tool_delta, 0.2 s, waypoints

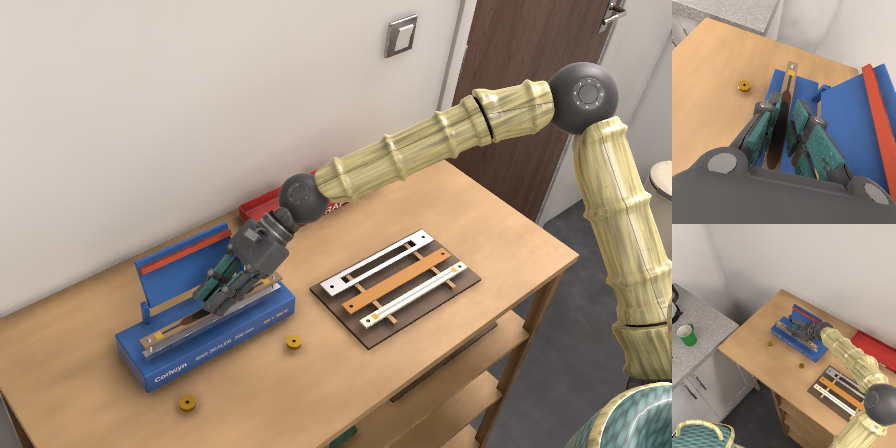R -124 935 798, -62 61 -49, -63 -1 78, 19. Base. Camera 1054, 6 68 73, 100 -9 0

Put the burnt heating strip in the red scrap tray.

R519501484500500500490 B500500500
